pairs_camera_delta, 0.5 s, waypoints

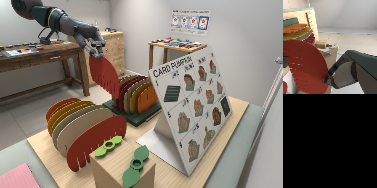R -131 -122 494, 54 83 -14, 75 -40 52, 0, tips 16 40 125, 17 53 126, 7 44 66. Base. Camera 1246, 1 -88 -47

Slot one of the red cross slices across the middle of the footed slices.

position x=+108 y=-46 z=+128 rotation rx=-0.1 ry=-7.9 rz=-5.7 thumb thumb_x=+1 thumb_y=+7 thumb_z=-2 index index_x=+1 index_y=-6 index_z=-2 middle middle_x=+0 middle_y=+0 middle_z=+0
